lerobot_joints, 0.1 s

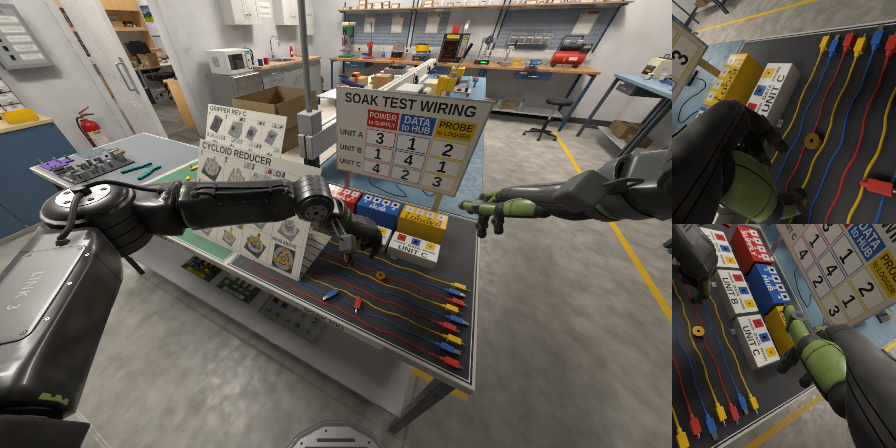R joints 101 79 -66 133 90 -87 43, 364 -271 1126, 0 -1 -100, 98 21 0, 0, tips 56 104 74, 20 76 125, 4 133 118, -10 74 120, -40 123 85. L joints 94 22 -96 99 84 -49 15, 457 -63 977, 0 0 -100, -41 91 0, 25, tips 15 -19 124, 15 -74 125, 6 -43 74, -10 -40 66, -21 -39 59. Torso joints 420. Base. Head 0 41. Camera 106 -2 1396, 75 0 -66, 0 -100 0
{"right_j1.pos": 101.1, "right_j2.pos": 78.9, "right_j3.pos": -66.4, "right_j4.pos": 133.4, "right_j5.pos": 89.7, "right_j6.pos": -86.9, "right_j7.pos": 43.4, "right_grip.pos": 0, "right_thumb_x.pos": 55.7, "right_thumb_y.pos": 103.7, "right_thumb_z.pos": 74.1, "right_index_x.pos": 20.3, "right_index_y.pos": 76.4, "right_index_z.pos": 124.8, "right_middle_x.pos": 3.7, "right_middle_y.pos": 132.8, "right_middle_z.pos": 117.6, "right_ring_x.pos": -10.4, "right_ring_y.pos": 74.3, "right_ring_z.pos": 120.4, "right_little_x.pos": -39.8, "right_little_y.pos": 122.7, "right_little_z.pos": 85.1, "left_j1.pos": 93.7, "left_j2.pos": 22.1, "left_j3.pos": -95.6, "left_j4.pos": 99.4, "left_j5.pos": 83.9, "left_j6.pos": -49.1, "left_j7.pos": 14.7, "left_grip.pos": 26, "left_thumb_x.pos": 15.1, "left_thumb_y.pos": -19.1, "left_thumb_z.pos": 124.0, "left_index_x.pos": 15.1, "left_index_y.pos": -74.4, "left_index_z.pos": 125.2, "left_middle_x.pos": 6.1, "left_middle_y.pos": -43.4, "left_middle_z.pos": 74.2, "left_ring_x.pos": -9.8, "left_ring_y.pos": -40.1, "left_ring_z.pos": 65.9, "left_little_x.pos": -21.0, "left_little_y.pos": -39.2, "left_little_z.pos": 59.2, "t1.pos": 419.6, "forward.pos": 0.0, "left.pos": 0.0, "turn_left.pos": 0.0, "pan.pos": 0.1, "tilt.pos": 41.3}

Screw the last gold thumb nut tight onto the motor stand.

{"right_j1.pos": 101.1, "right_j2.pos": 78.8, "right_j3.pos": -66.4, "right_j4.pos": 133.5, "right_j5.pos": 89.7, "right_j6.pos": -87.0, "right_j7.pos": 43.6, "right_grip.pos": 0, "right_thumb_x.pos": 54.9, "right_thumb_y.pos": 104.3, "right_thumb_z.pos": 74.0, "right_index_x.pos": 20.4, "right_index_y.pos": 76.8, "right_index_z.pos": 125.3, "right_middle_x.pos": 3.8, "right_middle_y.pos": 132.9, "right_middle_z.pos": 117.6, "right_ring_x.pos": -10.3, "right_ring_y.pos": 74.1, "right_ring_z.pos": 120.4, "right_little_x.pos": -39.6, "right_little_y.pos": 122.2, "right_little_z.pos": 85.8, "left_j1.pos": 91.2, "left_j2.pos": 15.6, "left_j3.pos": -96.4, "left_j4.pos": 91.1, "left_j5.pos": 84.7, "left_j6.pos": -46.9, "left_j7.pos": 9.6, "left_grip.pos": 26, "left_thumb_x.pos": 15.1, "left_thumb_y.pos": -19.3, "left_thumb_z.pos": 124.0, "left_index_x.pos": 15.0, "left_index_y.pos": -74.8, "left_index_z.pos": 124.9, "left_middle_x.pos": 6.1, "left_middle_y.pos": -43.5, "left_middle_z.pos": 73.8, "left_ring_x.pos": -10.1, "left_ring_y.pos": -39.5, "left_ring_z.pos": 65.3, "left_little_x.pos": -20.8, "left_little_y.pos": -39.1, "left_little_z.pos": 59.2, "t1.pos": 419.6, "forward.pos": 0.1, "left.pos": 0.1, "turn_left.pos": 0.0, "pan.pos": 0.2, "tilt.pos": 41.3}
